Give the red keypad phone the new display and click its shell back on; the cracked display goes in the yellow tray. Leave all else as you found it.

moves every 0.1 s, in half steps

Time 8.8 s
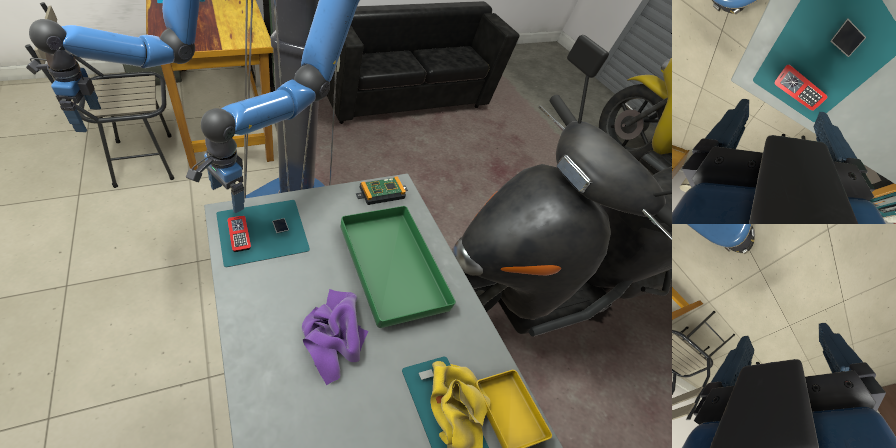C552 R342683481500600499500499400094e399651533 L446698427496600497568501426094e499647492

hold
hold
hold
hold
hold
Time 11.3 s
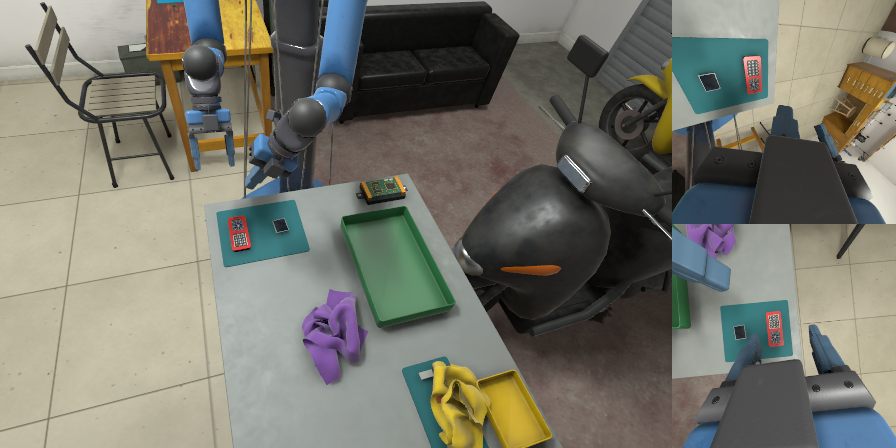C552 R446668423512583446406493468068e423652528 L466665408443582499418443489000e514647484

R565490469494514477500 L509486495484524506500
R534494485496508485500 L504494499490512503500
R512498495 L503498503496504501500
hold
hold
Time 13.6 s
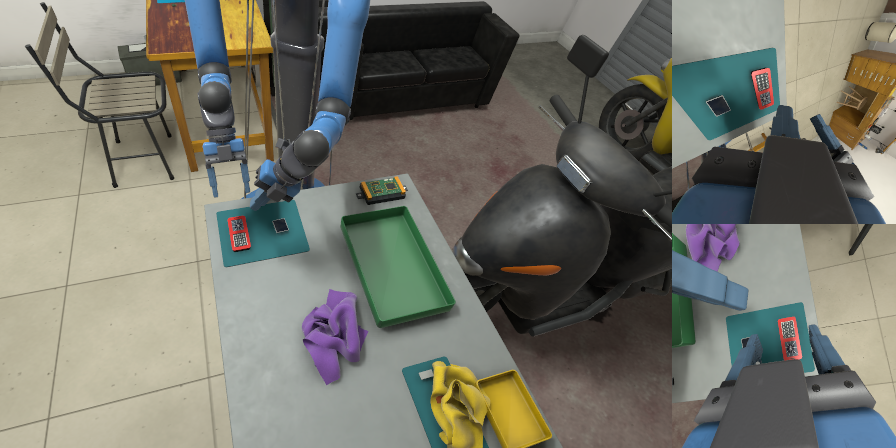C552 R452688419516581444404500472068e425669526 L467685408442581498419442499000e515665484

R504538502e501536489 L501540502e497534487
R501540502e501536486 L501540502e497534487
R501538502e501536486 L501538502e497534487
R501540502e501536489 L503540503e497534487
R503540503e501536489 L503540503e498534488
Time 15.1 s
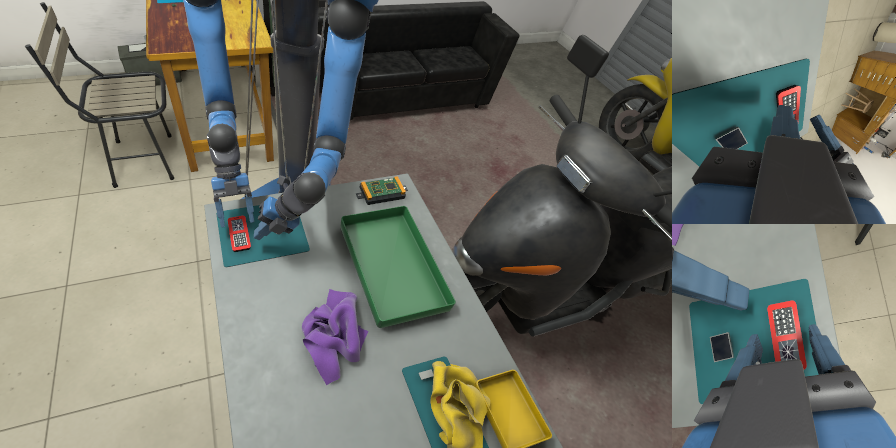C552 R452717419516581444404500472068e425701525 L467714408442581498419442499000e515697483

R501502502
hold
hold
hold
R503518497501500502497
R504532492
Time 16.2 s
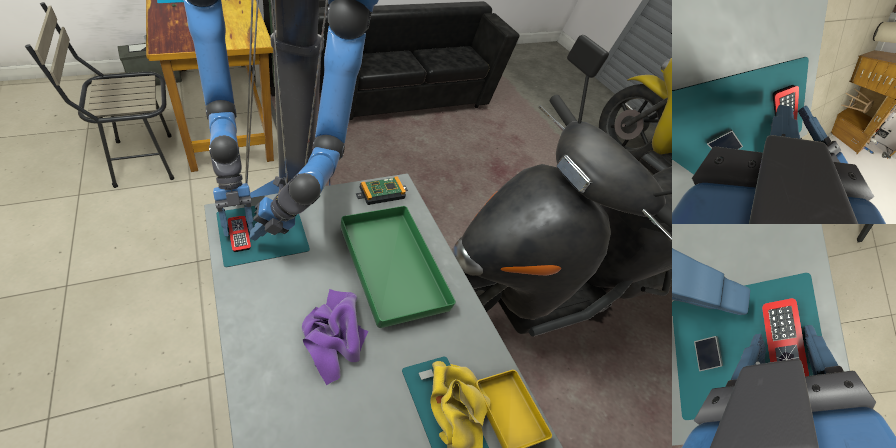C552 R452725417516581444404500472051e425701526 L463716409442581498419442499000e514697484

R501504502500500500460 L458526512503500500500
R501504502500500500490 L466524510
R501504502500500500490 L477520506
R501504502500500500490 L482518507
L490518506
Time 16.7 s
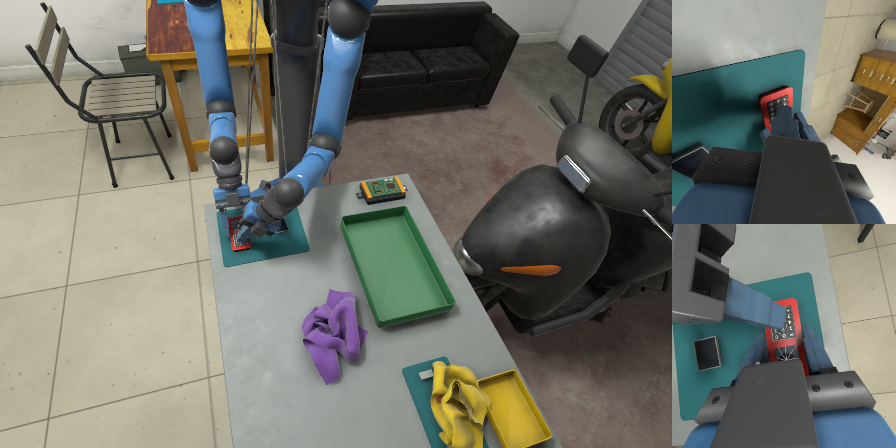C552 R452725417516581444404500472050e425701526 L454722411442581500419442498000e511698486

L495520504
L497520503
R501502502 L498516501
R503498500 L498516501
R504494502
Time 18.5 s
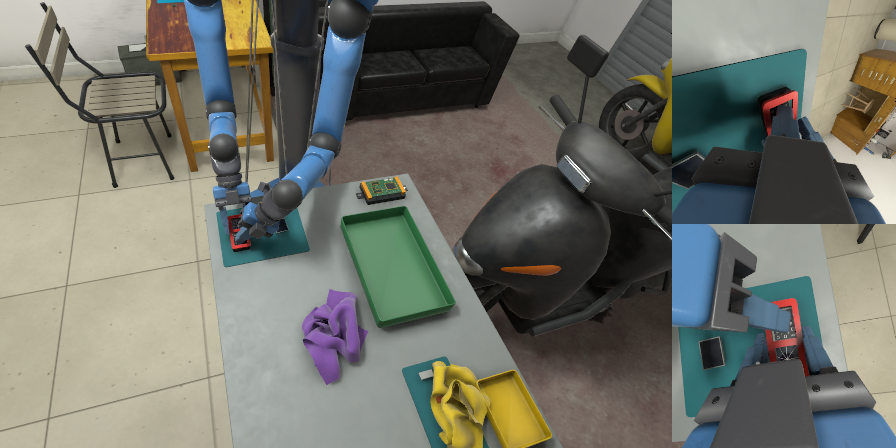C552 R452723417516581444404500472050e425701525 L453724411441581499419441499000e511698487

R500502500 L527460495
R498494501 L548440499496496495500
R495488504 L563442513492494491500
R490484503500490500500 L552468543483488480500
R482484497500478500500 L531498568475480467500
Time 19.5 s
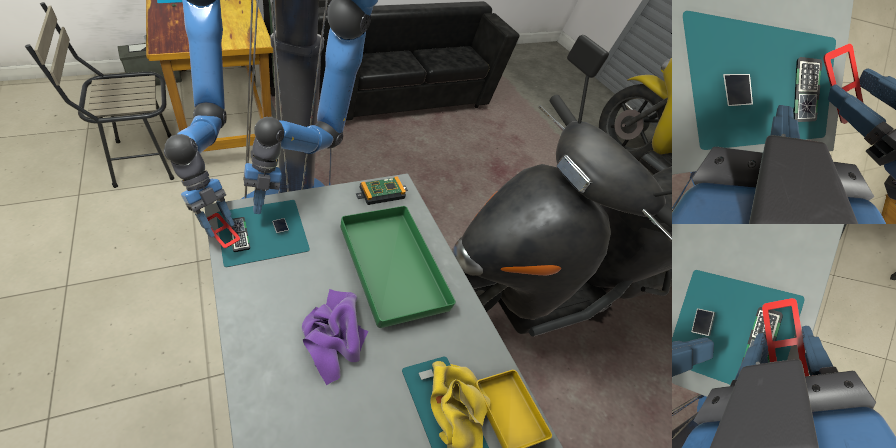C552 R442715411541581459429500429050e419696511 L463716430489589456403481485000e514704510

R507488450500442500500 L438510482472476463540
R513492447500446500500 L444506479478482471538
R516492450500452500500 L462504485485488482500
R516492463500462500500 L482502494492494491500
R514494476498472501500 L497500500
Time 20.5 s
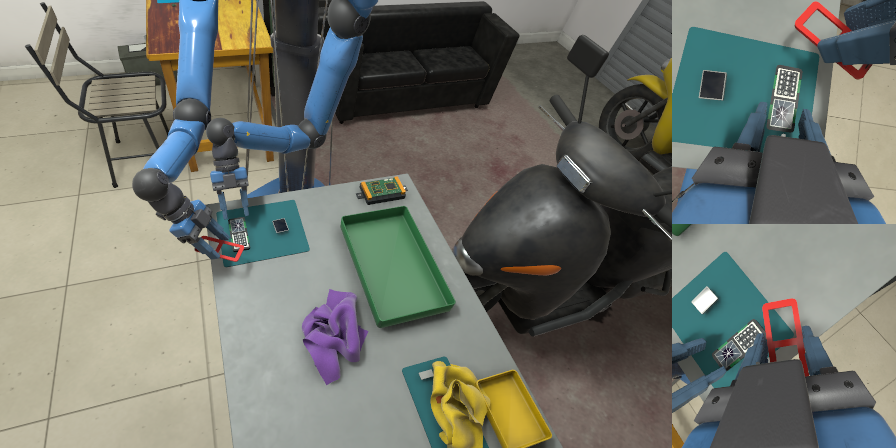C552 R446712395556581487476500403050e416675484 L450717426517579442404500472047e501701505

hold
R504500505
R504500507
hold
hold
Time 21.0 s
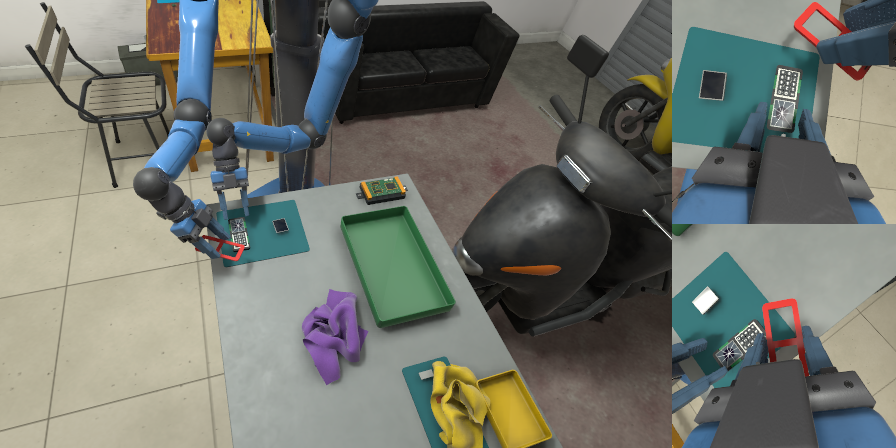C552 R446712395556581486476500403050e416676484 L450717426517579442404500472047e501701505

hold
L504520492
L504538483
L504536486
L502526493
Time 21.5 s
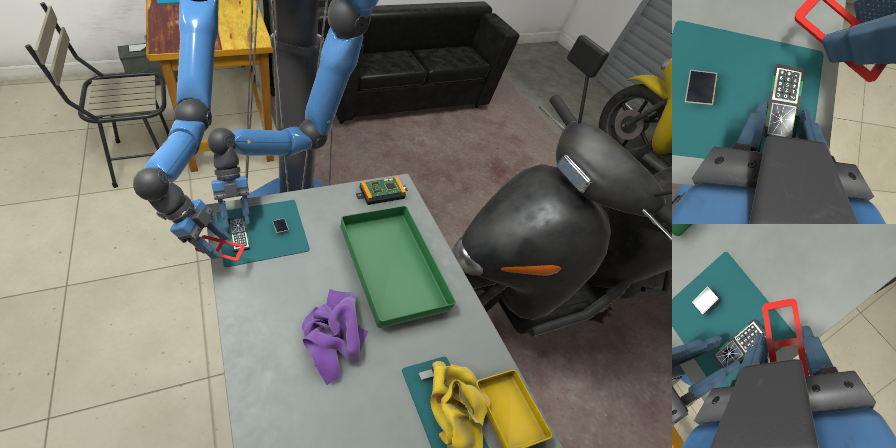C552 R446712395556581487476500403050e416676484 L450724423517579442404500472047e502701505

L502514499497500500500
hold
hold
L503500503501500502486
hold
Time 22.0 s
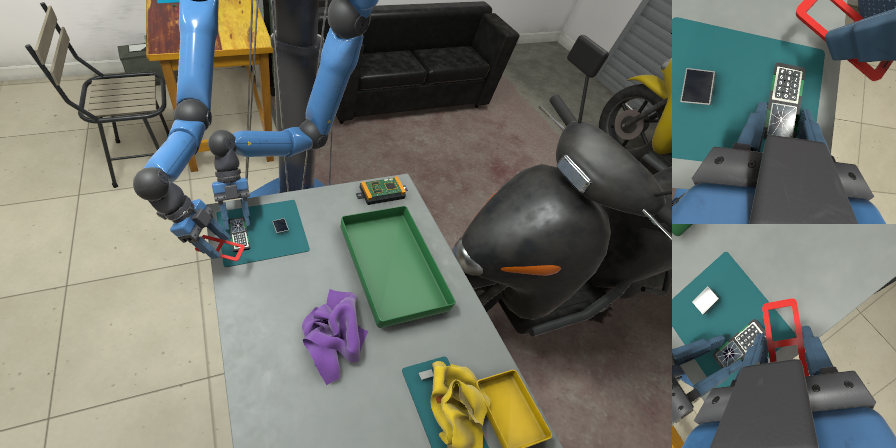C552 R446712395556581486476500403050e416676484 L450725423517579441404500472047e502701505

hold
R503498503
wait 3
L501500502500500500496
hold
L501502502
hold
L503496500
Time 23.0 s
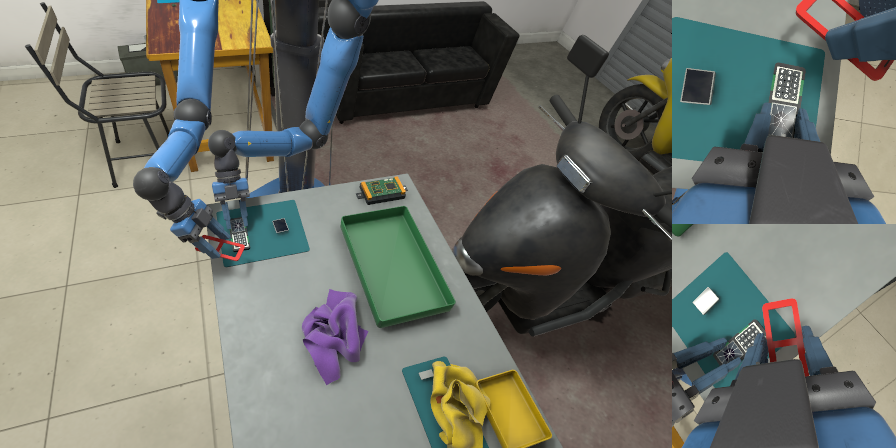C552 R446712395556581486476500403050e416676484 L450725423517579441404500472036e502701505

L506470500
L516444500
L551442496500498500500
L590450490499496498500
L615458485499496498500
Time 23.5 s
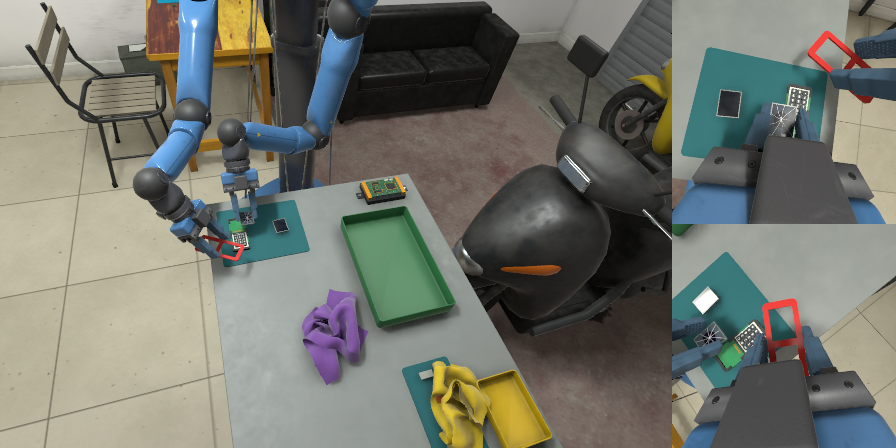C552 R446712395557581486476500403050e416676484 L461712421518579441404500471036e505702505

L625464484500494500500
L628470482500494500500
L631478476499494498500
L633486469499494498500
L636492467499494498500
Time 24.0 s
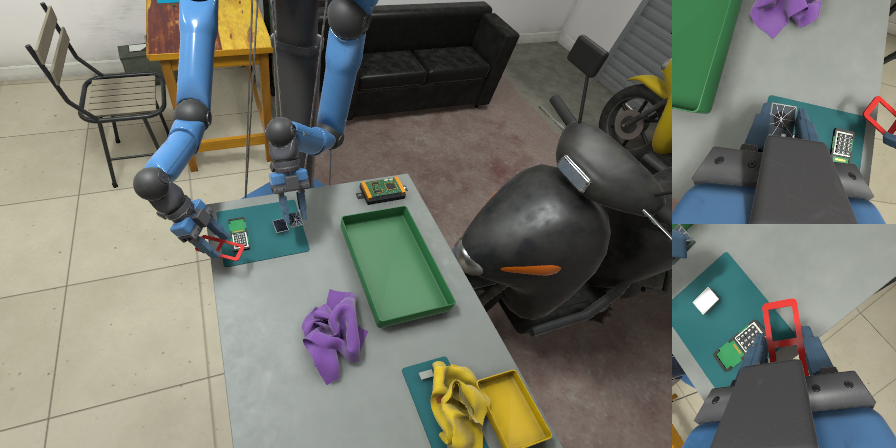C552 R446712395556581486476500403050e416676484 L496705414520579442406499467036e516704508

L638494465499494498500
L636496467499494498500
L636496467500492500500
L635496465
L637496464499494498500
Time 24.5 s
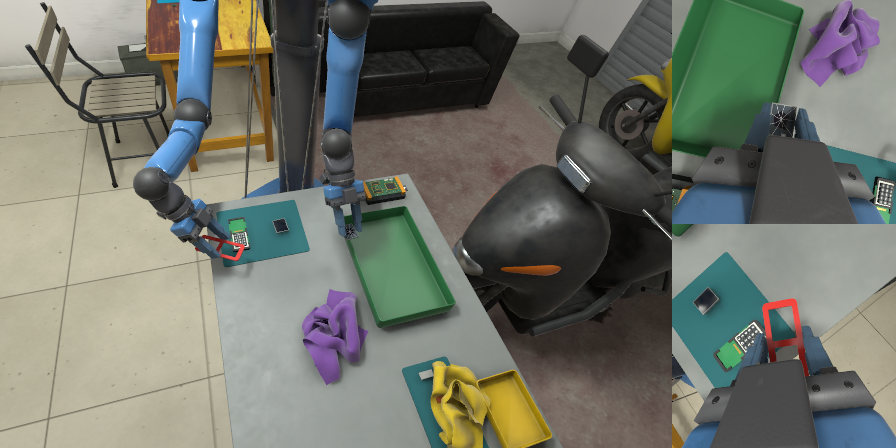C552 R446712395556581486476500403050e416676484 L529703406523579443407499462036e522703504

L639498464499494498500
L638498465500494500500
L638496465500494500500
L638496465499494498500
L638496465499494498500
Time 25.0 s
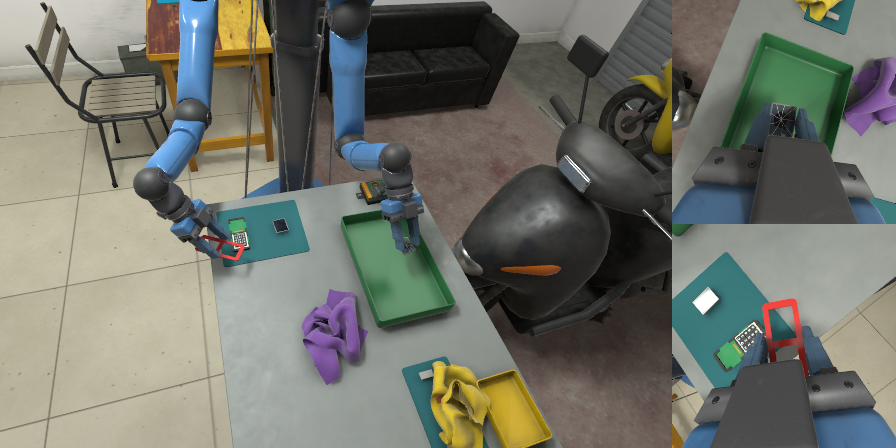C552 R446712395556581486476500403050e416676484 L570702395526579444409500457036e533700492

L638496465500494500500
L635494465500494500500
L621496470499494498500
L603498474499494498500
L575498481
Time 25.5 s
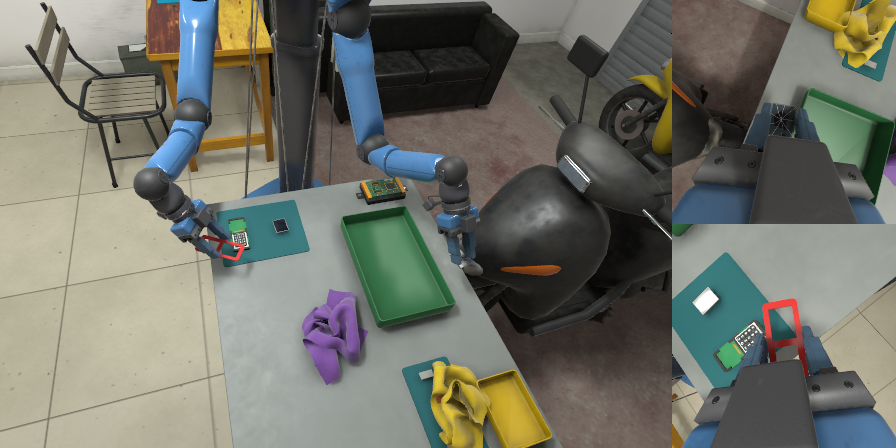C552 R446712395556581486476500403050e416676484 L604701386529579446412500453036e549691479

L551498489500498500500
L525500495
hold
L503500500
hold
B501501499
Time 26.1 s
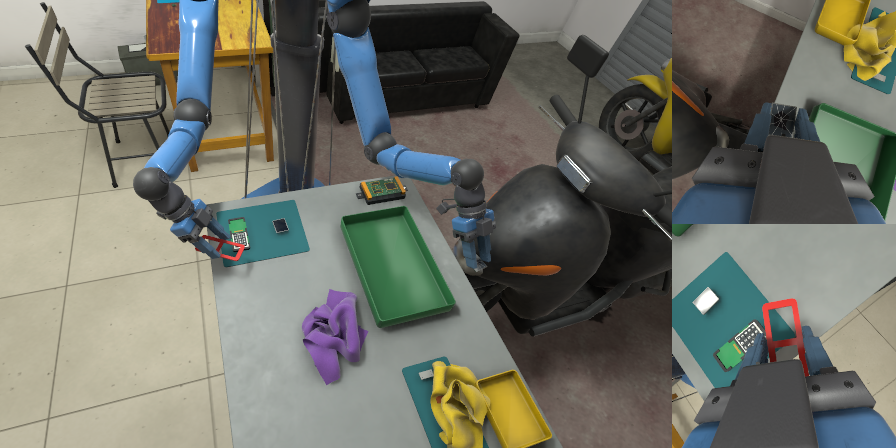C552 R446712395556581487476500403050e416676484 L610700384530579446412500452036e553688477

B502507496
B504519489
B507532481
B511542475
B514549470
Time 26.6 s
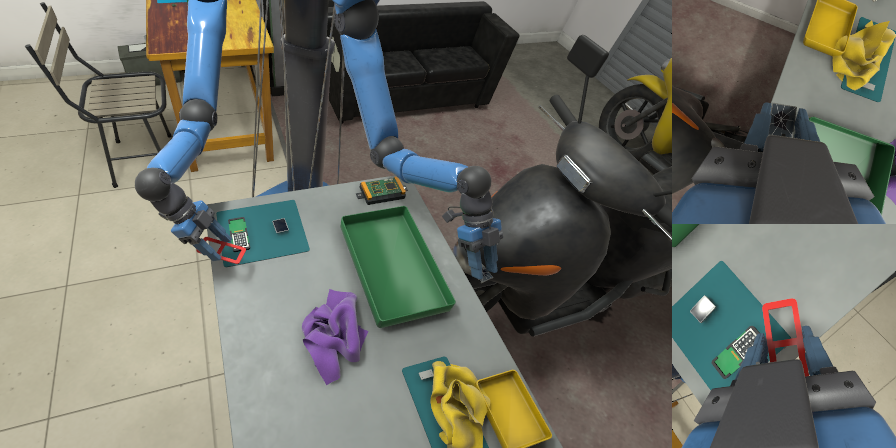C552 R448711392556581483471500404050e425675480 L612698372527578444410501457036e561687466

B516553465
B516554465
B516552466
B515546469
B513538473
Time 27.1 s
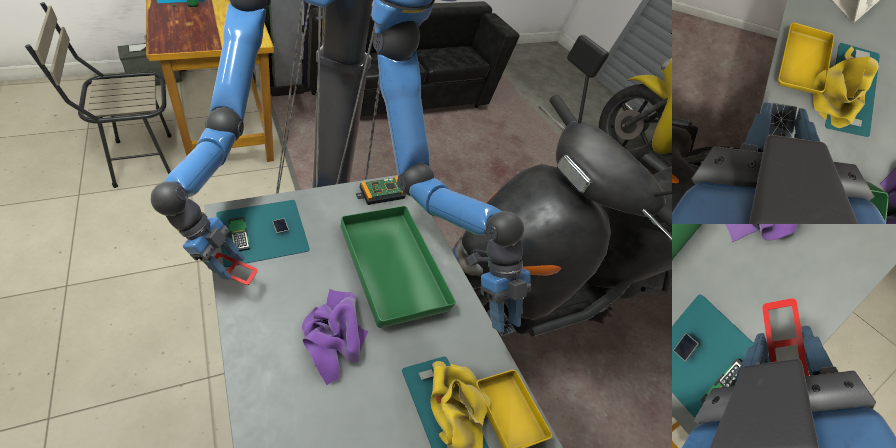C552 R457712378553582477460501408050e442673469 L617701338520579442405500468036e575687439

B509528479
B504515489
hold
hold
hold
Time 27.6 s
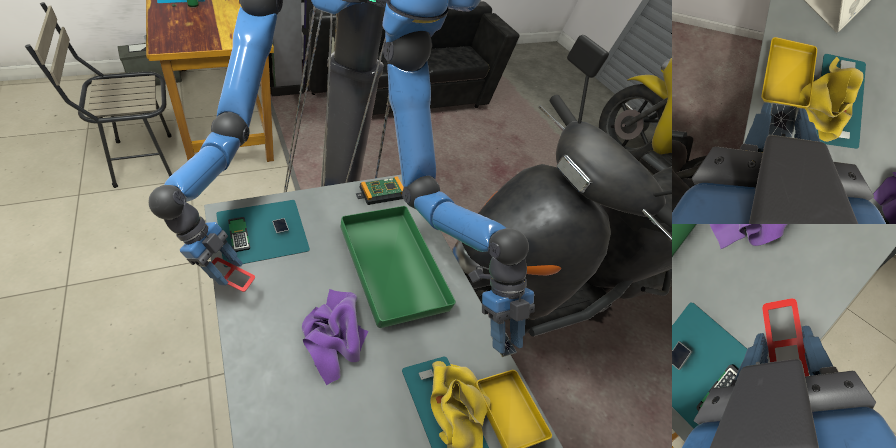C552 R455712376552581475456500410050e444674467 L613700330518579441404500472036e576687431

hold
hold
hold
hold
hold
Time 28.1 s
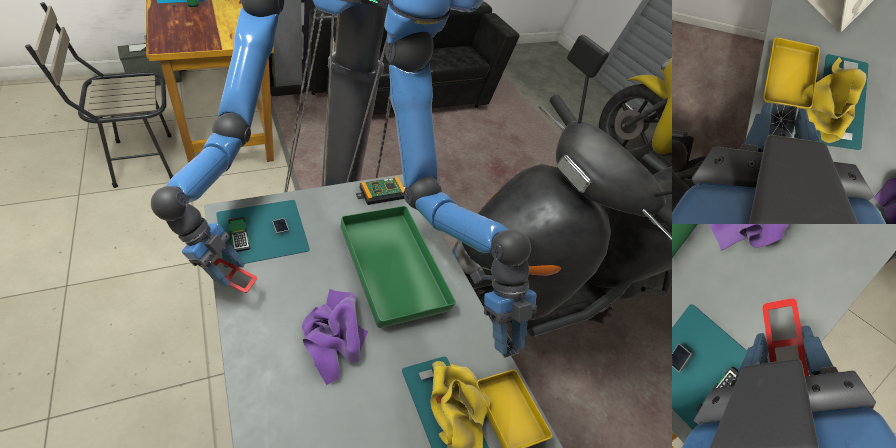C552 R456712375552582475456500410050e445674467 L615701329517579441404500472036e577687431

hold
hold
L506516477
L508530453
L510542432
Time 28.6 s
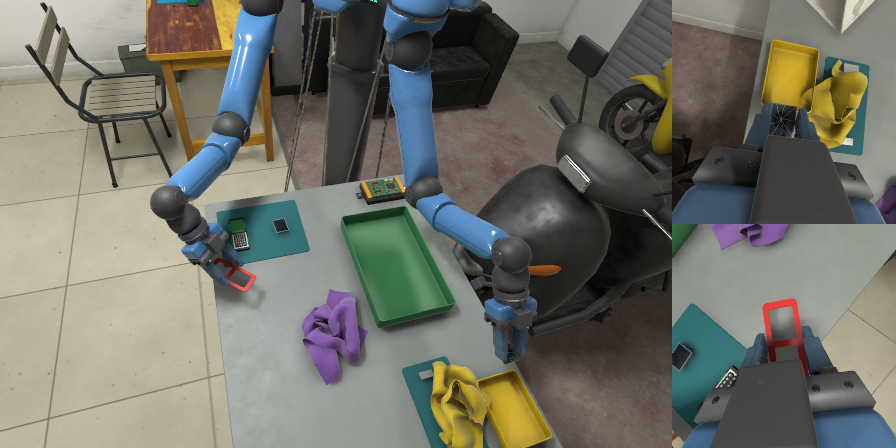C552 R456712375552582475456500410050e445674467 L615704324517579441404500472036e577685429

L510550422500500500500
L510554429
L509554443
L506554469
L502552491
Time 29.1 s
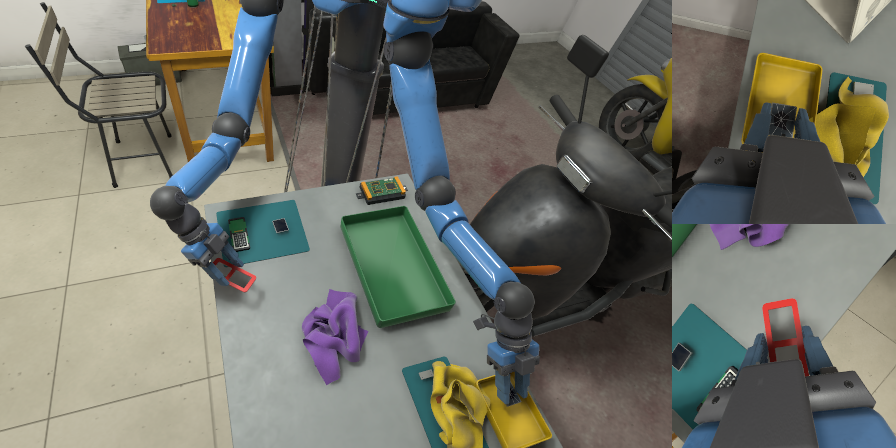C552 R456712375552582475456500410050e445674467 L618717308517579442404500472036e580674417

L500540500
L500524500500500500511
L500510500
hold
hold
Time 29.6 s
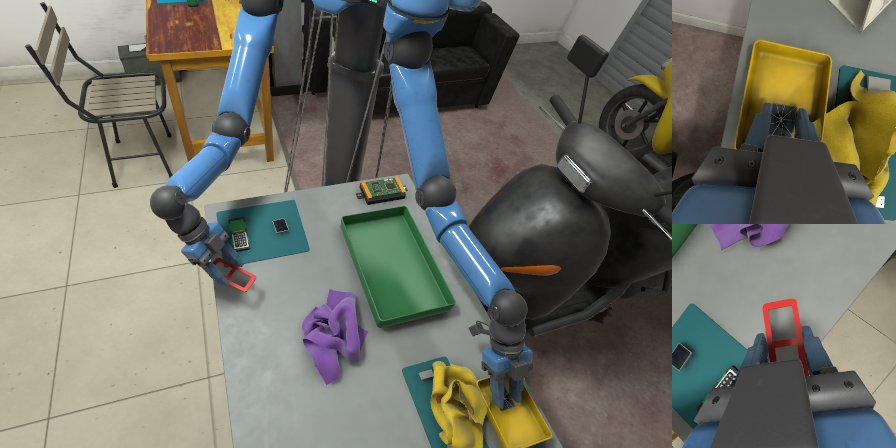C552 R456712375552582475456500410050e445674467 L618725308517579442404500472039e580674417

hold
hold
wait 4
L499498502
hold
L498498499
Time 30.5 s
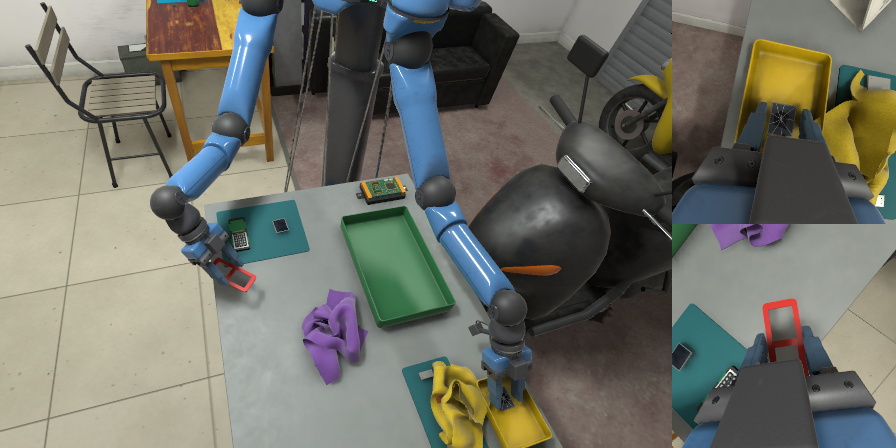C552 R456712375552582475456500410050e445674467 L618725308517579442404500472047e580674417

hold
L500498500
L500494503
L499472504
L497448510
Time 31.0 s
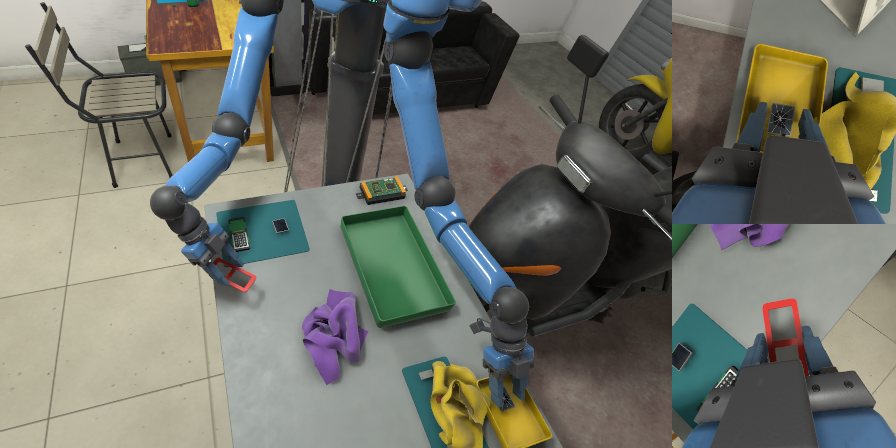C552 R456712375552582475456500410050e445674467 L617721308517579442404500472047e580674418

L492430529
L488424551
L484434566
L480448571
L483462560
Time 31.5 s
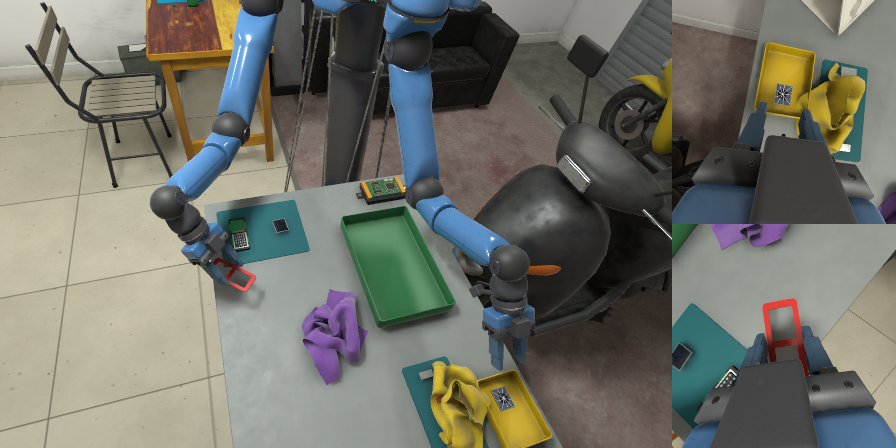C552 R456712375552581475456500410050e445674467 L613703324517579441404500472047e577684427

L490474543
L496488522
L498496506
hold
L500500500
hold
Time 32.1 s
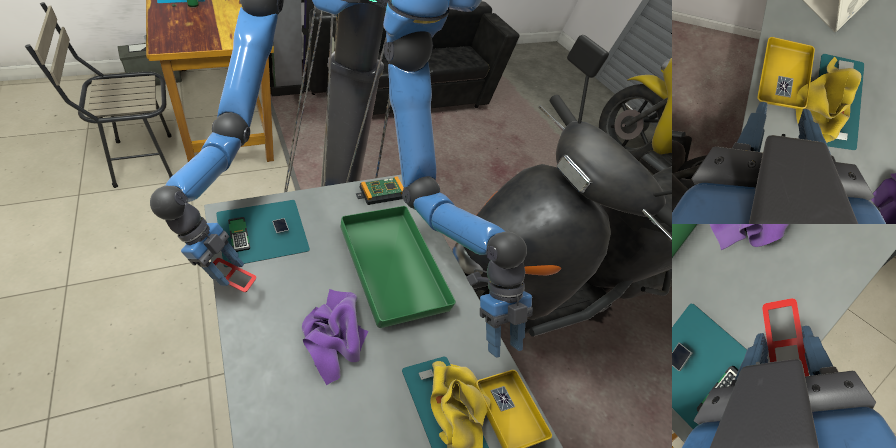C552 R456712375552582475456500410050e445674467 L612701328517579442404500472047e576687430

B499494504
B496482511
B493470518
B492460523
B492450526
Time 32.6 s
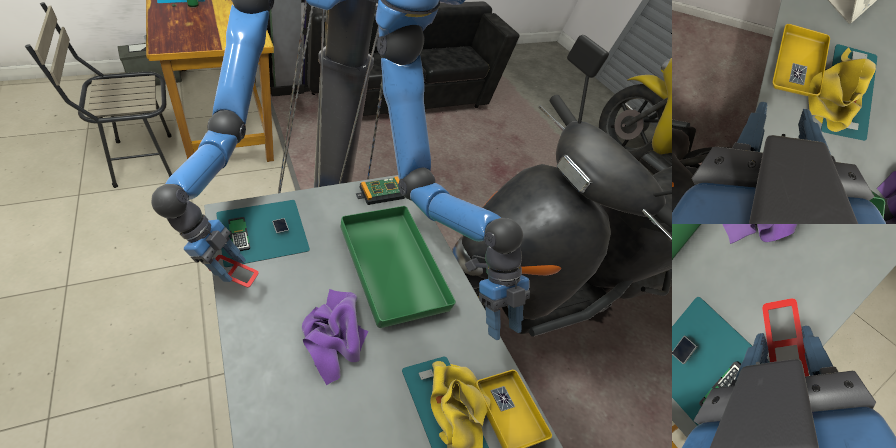C552 R457712380554582478462501408050e440674471 L615701341521579443406500466047e573687442

B492443528
B491442531
B491446533
B491452532
B492459529
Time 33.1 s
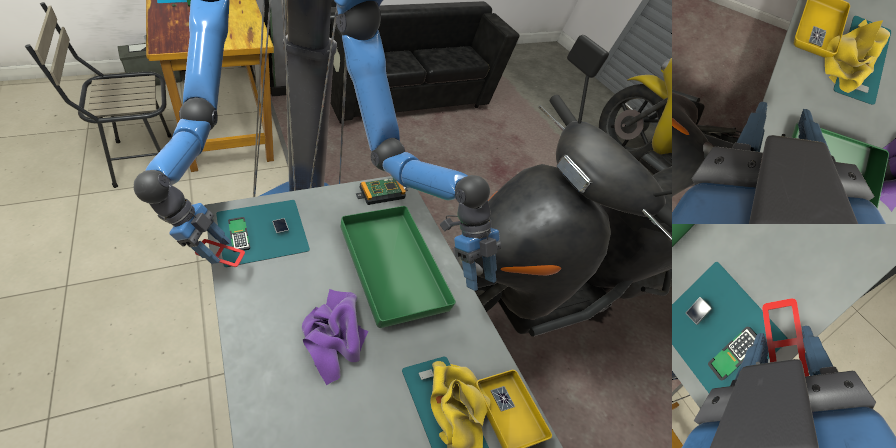C552 R446712391556581484472501404050e422674480 L608700370527579445410501456047e557686466

B493469523
B493482515
B495494508
hold
hold
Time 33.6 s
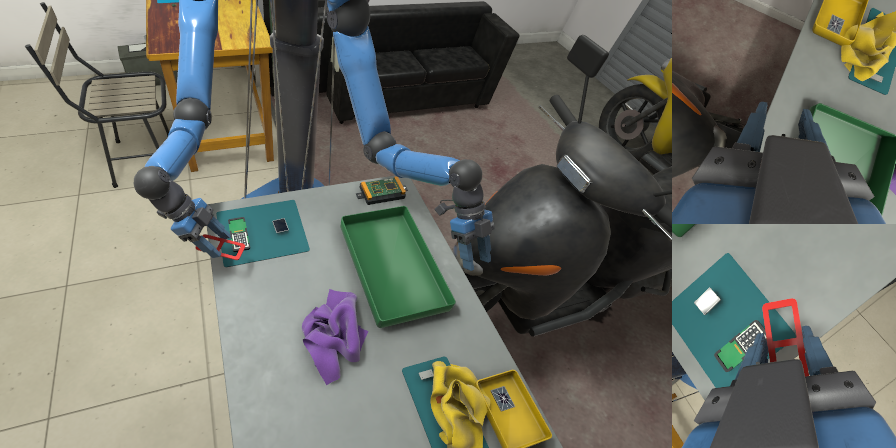C552 R446711396556581486476500403050e416676484 L609700383529579446412500452047e552687476

hold
hold
hold
hold
hold
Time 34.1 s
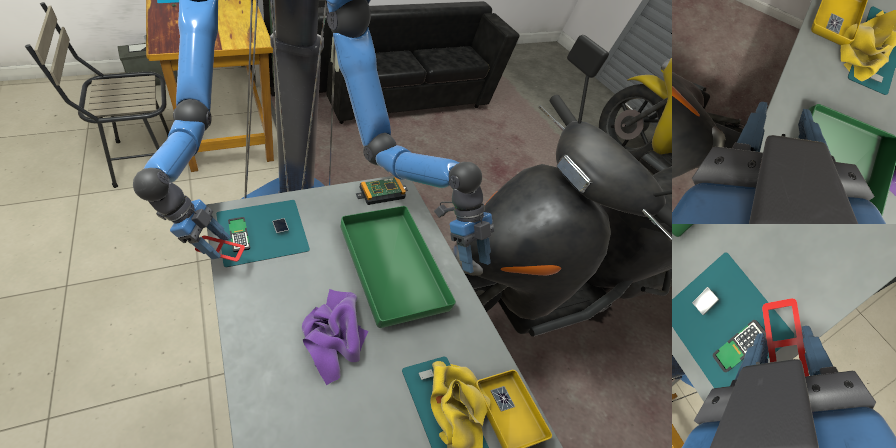C552 R446712395556581487476500403050e416676484 L609701381529579447412500452047e552687475

hold
hold
L475502510 B500500500
L444502523500502500500
L409504534501504502500
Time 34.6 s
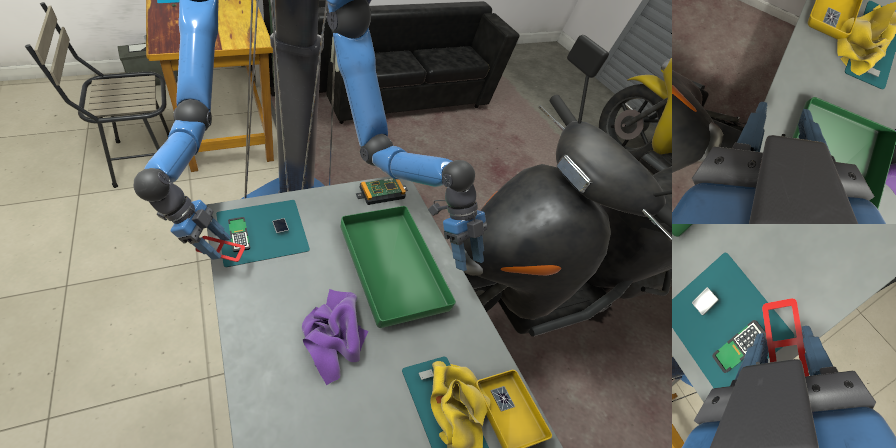C552 R446712395556582487476501403050e416676484 L605701383529579447412500452047e549690478

L382506543501504502500
L368508548503504500500
L364508549503504500500
L364508549503504503500
L366510549503506503500
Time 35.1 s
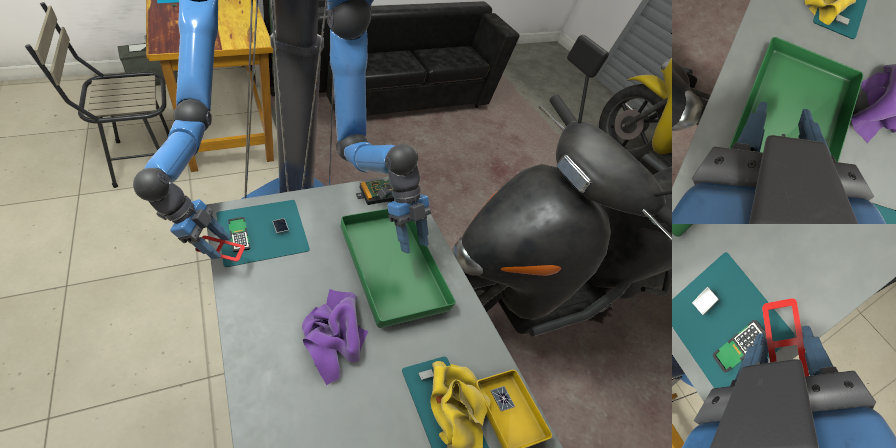C552 R446712395556581487476501403050e416676484 L567702396526581447410500456047e532700492

L365510550
L364508549503504500500
L364508549504506502500
L364510549503506503500
L364510549503504503500
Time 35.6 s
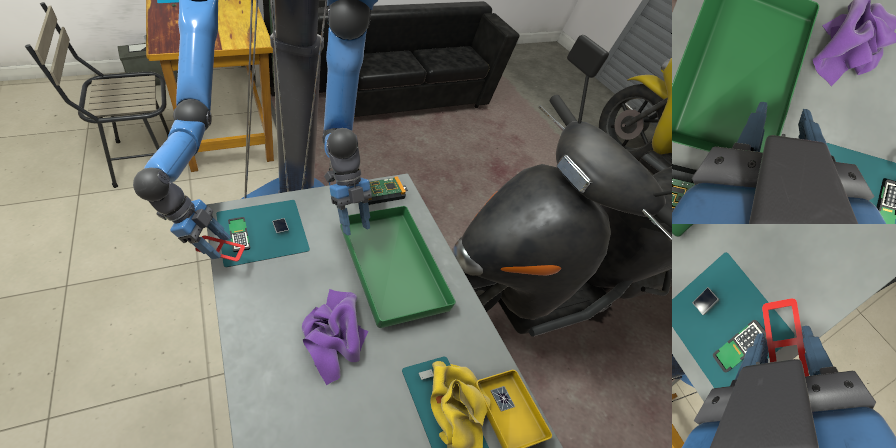C552 R446712395556581487476500403050e416676484 L530704410524582448408501460047e521704506

L364510549503506503503
L368518548
L372528547501504502500
L383540540504506502500
L394546536
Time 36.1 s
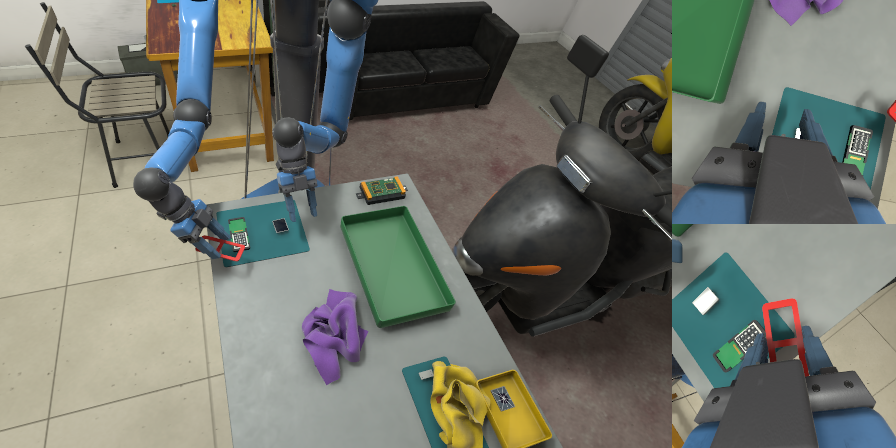C552 R446712395556581487476500403050e416676484 L495710422521583448407501464050e517704512

L416542531501504502500
L438532523
L468518511501502502500
L491506505
L500502503
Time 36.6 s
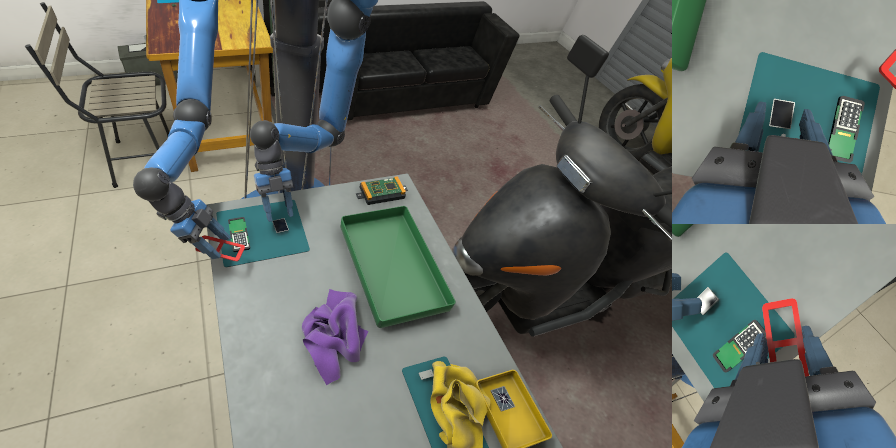C552 R446712395556581487476500403050e416676484 L481717427520584449406501465050e516704513

L501502502
hold
hold
L503502503
hold
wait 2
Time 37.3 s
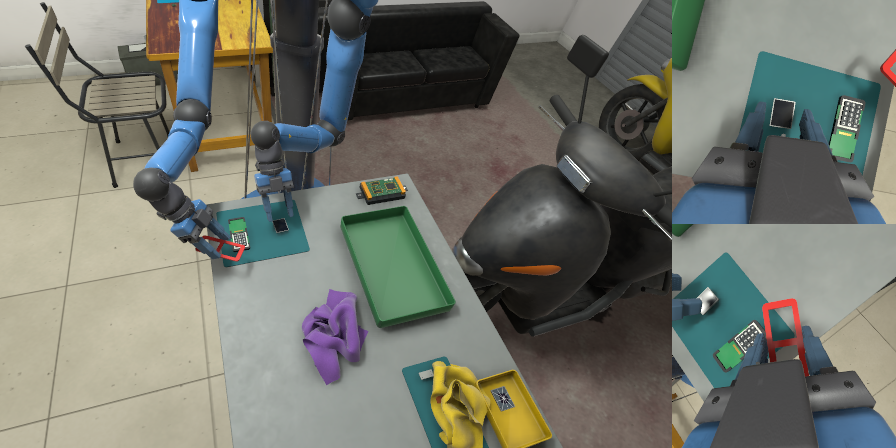C552 R446712395556581487476500403050e416676484 L481717427519584449406501465050e516704513

L505518493498500501497
L506536485
L505534488
L503524495
hold
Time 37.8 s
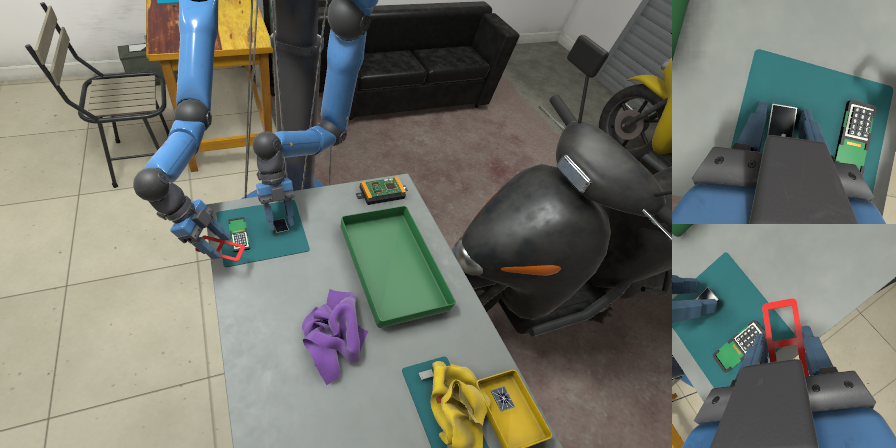C552 R446712395556581487476500403050e416676484 L482724424519583448406500465047e517705514

hold
hold
L500502503501500502486
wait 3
L501500502500500500495
hold
hold
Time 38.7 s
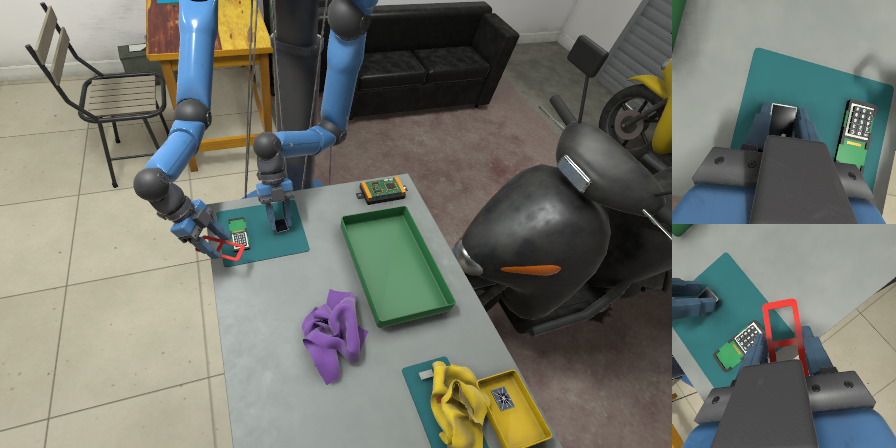C552 R446712395556581487476500403050e416676484 L482724424518584449406500465036e517705514

L496476501
L483452501
L445462499498504501500
L409484500498508501500
L395496499500508503500
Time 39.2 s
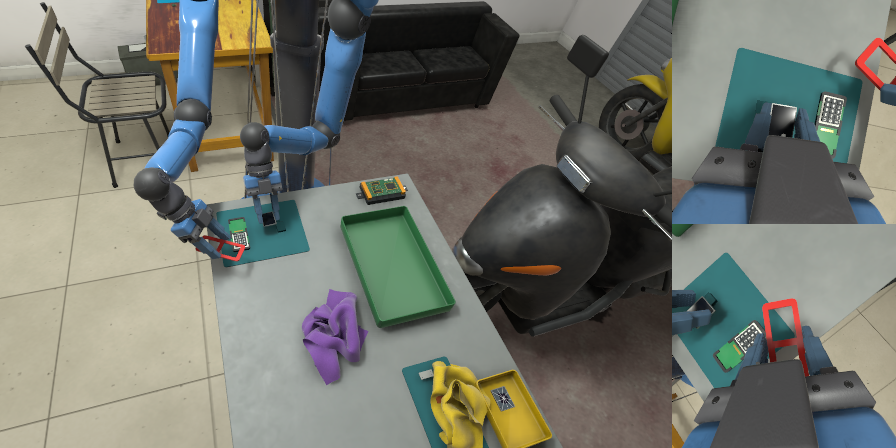C552 R446712395556582487476500403050e416676484 L470717424517583448405499468036e510703508

L398500499499506506500
L416500500498506504500
L442500502500506503500
L473500502
L493500501
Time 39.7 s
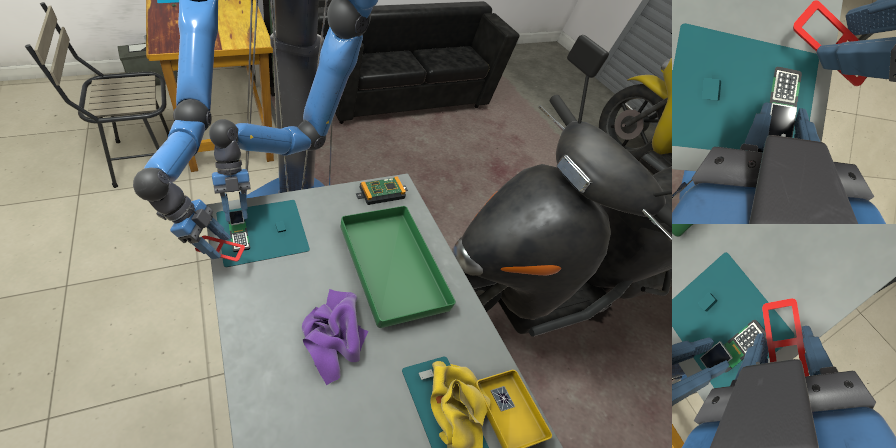C552 R446712395556581487476500403050e416676484 L450717423512584447404497473036e500700503

hold
hold
L504514499497500497500
L505526496498500494500
L505528496499500493500
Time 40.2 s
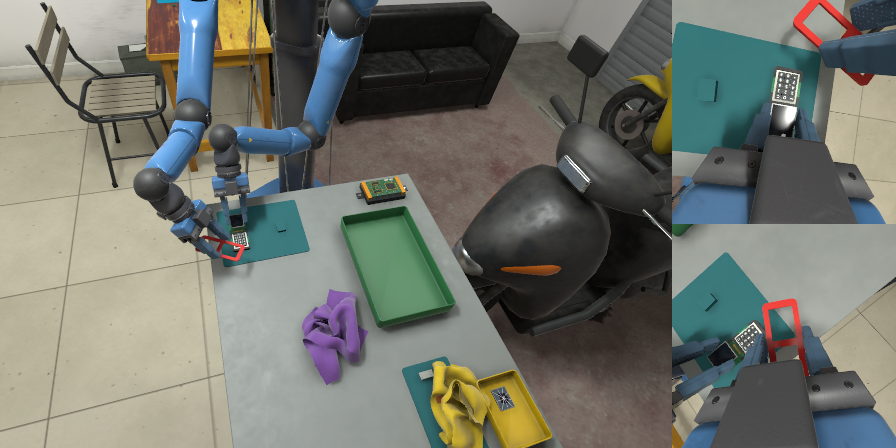C552 R446712395556581487476500403050e416676484 L451720423515583446404499473036e501701503

L503526497499500493500
L502520499499500496500
L501514502
L498508504
L497504505
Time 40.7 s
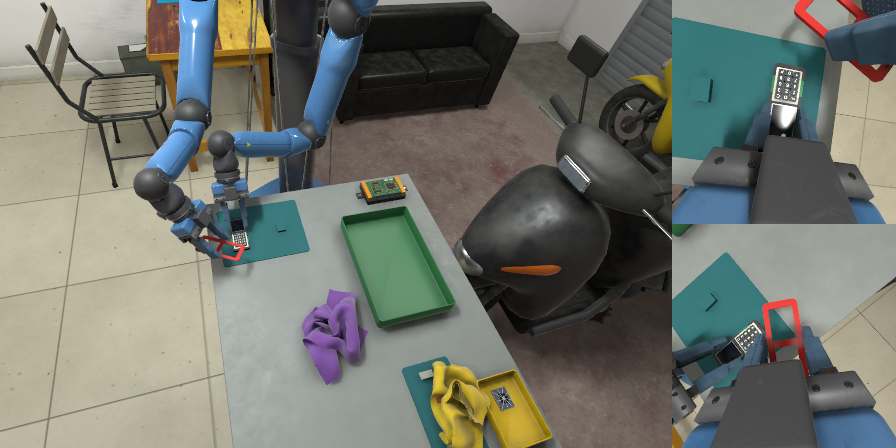C552 R446712395556581487476500403050e416676484 L450724422517582446404502472036e501701503

L498504504501500504500
L501504502504500507500
L501504502502500506500
hold
hold
L501500502500500500511
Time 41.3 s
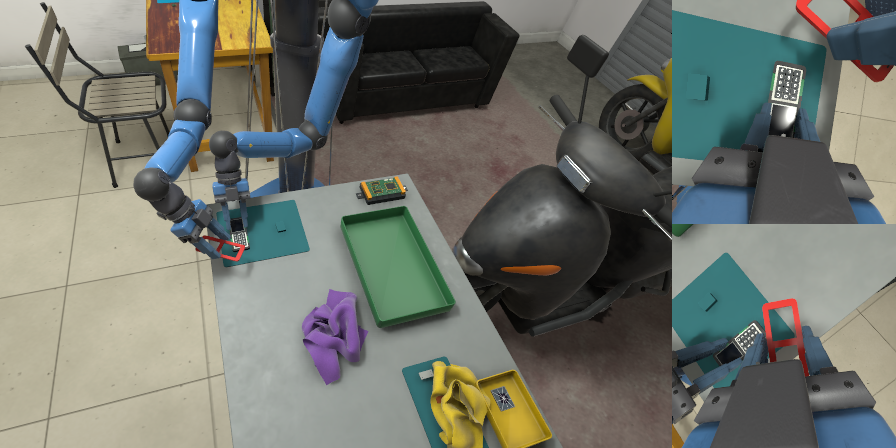C552 R446712395556581487476500403050e416676484 L450725422514584447404498472036e501701503

hold
hold
hold
hold
hold
hold
